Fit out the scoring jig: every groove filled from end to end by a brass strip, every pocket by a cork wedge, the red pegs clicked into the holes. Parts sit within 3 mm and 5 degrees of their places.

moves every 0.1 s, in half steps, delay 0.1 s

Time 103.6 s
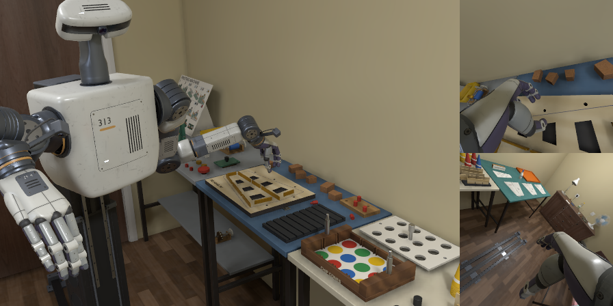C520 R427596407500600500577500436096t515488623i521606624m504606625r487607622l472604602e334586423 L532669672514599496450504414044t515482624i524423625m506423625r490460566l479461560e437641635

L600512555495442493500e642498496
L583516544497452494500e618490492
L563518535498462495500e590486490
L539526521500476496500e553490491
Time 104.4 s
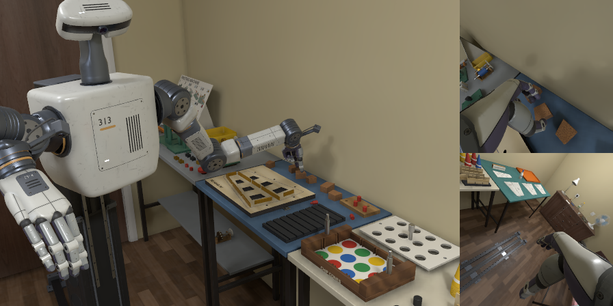C520 R427596407500600500577500436096t515488623i521606624m504606625r487607622l472604602e334586423 L561676688522598501505500400044t515482624i524423625m506423625r490460566l479461560e474640633

hold
L499508502
L499514502501500498500
L499520502
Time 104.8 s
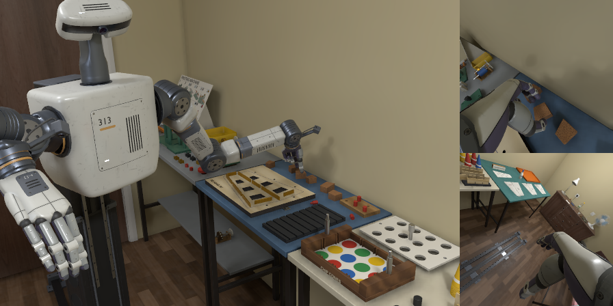C520 R427596407500600500577500436096t515488623i521606624m504606625r487607622l472604602e334586423 L561677688522598501505500400044t515482624i524423625m506423625r490460566l479461560e474640633

L498520499
L498518499
L500514500
L500508500
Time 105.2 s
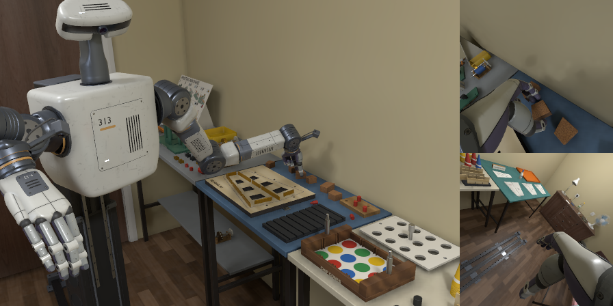C520 R427596407500600500577500436096t515488623i521606624m504606625r487607622l472604602e334586423 L561681688523597502505500400044t515482624i524423625m506423625r490460566l479461560e473641632

hold
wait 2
Lt500495500i500505500m500505500
hold
Lm500505500
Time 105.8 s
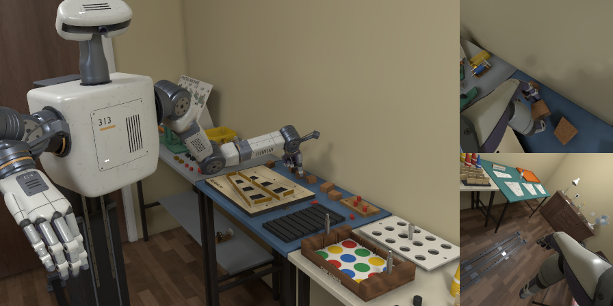C520 R427596407500600500577500436096t515488623i521606624m504606625r487607622l472604602e334586423 L561682688523597501505500400043t515482624i524424625m506424625r490460566l479461560e473641631

Lt500497500i500504500m500505500
Lt500497500i500504500m500505500
Li500504500m500505500
Lt500502500i500505500m500499500
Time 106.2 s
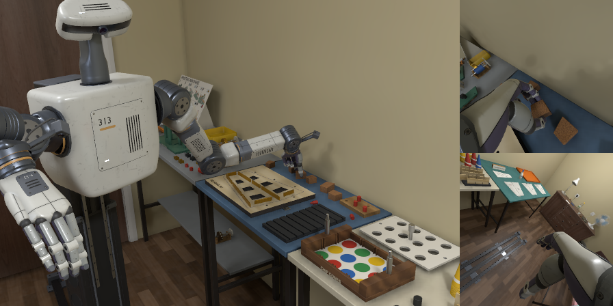C520 R427596407500600500577500436096t515488623i521606624m504606625r487607622l472604602e334586423 L561682688523597501505500400032t515477624i524430625m506430625r490460566l479461560e473641631

Lt500496500i500501500m500501500
Lt501489498i499503499m500504498r500500497l500500498
Lt502481496i499505498m500508497
L500496500i499507498r500500497l501500497
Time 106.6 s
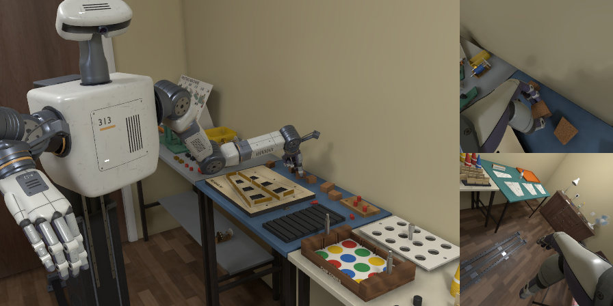C520 R427596407500600500577500436096t515488623i521606624m504606625r487607622l472604602e334586423 L561682688523597501505500400031t515477624i524431625m506431625r490460566l479461559e473641631

L500490500t501483496i499509498m499509497r500500497l501500497
L500478500t501484496r500500497
L500464500r500500497l500500498
L483454489501492503500r500500497l500500498
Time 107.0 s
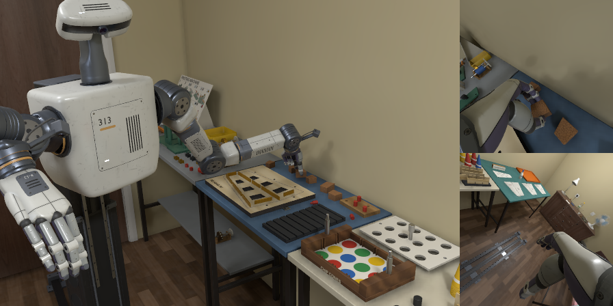C520 R427596407500600500577500436096t515488623i521606624m504606625r487607622l472604602e334586423 L561680688523597501505500400029t515476624i524432625m506432625r490460562l479461556e473641632

L452448467504478505500
L423456448505466507500m500508498r500499497l500499498e466524483
L407472437506458510500e462528477
L403490432505456512500e465530469
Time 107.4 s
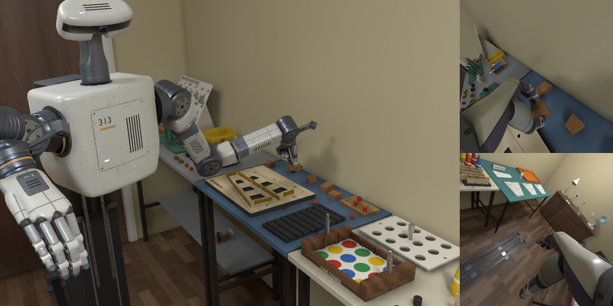C520 R427596408500600500577500436096t515488623i521606624m504606625r487607622l472604602e334586423 L552669682520598507519503402029t515476624i524432625m506432625r491460559l479460553e469643630

L403500432505454512500r499499499l500499499e467530464
L414510441505458512500e473528462
L430518452504466509500e490538435
L454526468501478507500r500499499l500499499e504540418
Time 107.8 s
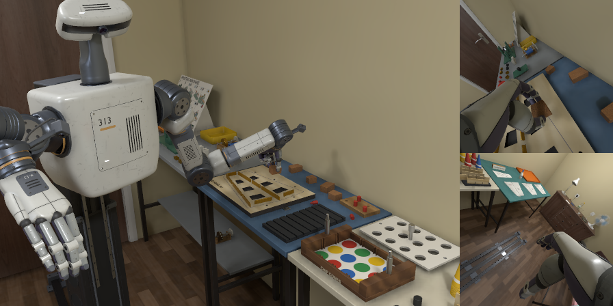C520 R427596407500600500577500436096t515488623i521606624m504606625r487607622l472604602e334586423 L532668669509598516548509413029t515476624i524432625m506432625r490459557l478459552e462650623

L477534483500488504500e510530428
L494530494e508516456
L498516499e503506481
L500504500
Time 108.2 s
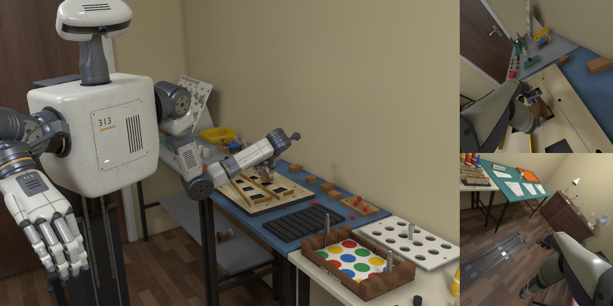C520 R427596407500600500577500436096t515488623i521606624m504606625r487607622l472604602e334586423 L525674665504598517557512419029t515476624i524432625m506432625r490458556l478458551e463656609

hold
hold
L500504500501500503500e502502492
L499508502503502504500e503504486
